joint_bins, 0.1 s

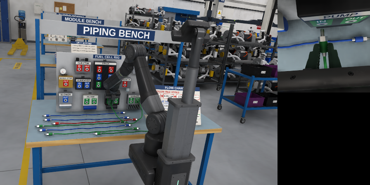R joints -21 44 84 -17 31 34, 662 130 98, 39 0 -92, 0 -100 0, 15. Torso joints 489. Base. Camera -1044 588 753, 89 -35 -30, -34 -94 11

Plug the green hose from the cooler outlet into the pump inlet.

128 129 126 129 129 127 1 128 128 128 128
